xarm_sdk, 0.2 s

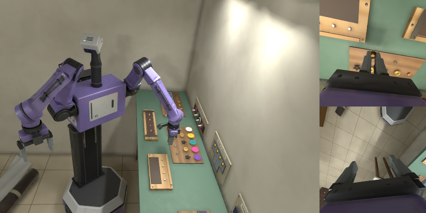R 360 -466 336, 0 0 -100, 0 100 0, 94. L 481 254 95, -1 1 -100, -79 61 1, 14. Base. Camera 1165 -666 1099, -55 63 -55, 69 72 12
right.set_servo_cartesian([360.1, -465.5, 335.6, -180.0, 0.1, -180.0])
right.set_gripper_position(850)
left.set_servo_cartesian([481.4, 254.2, 94.6, 179.4, 0.1, -127.9])
left.set_gripper_position(123)
base.move(0.0, 0.0, 0.0)

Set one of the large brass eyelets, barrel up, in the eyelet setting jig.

right.set_servo_cartesian([360.2, -465.5, 335.6, -180.0, 0.0, -180.0])
left.set_servo_cartesian([529.9, 196.1, 94.6, 180.0, 0.1, -127.8])
left.set_gripper_position(0)
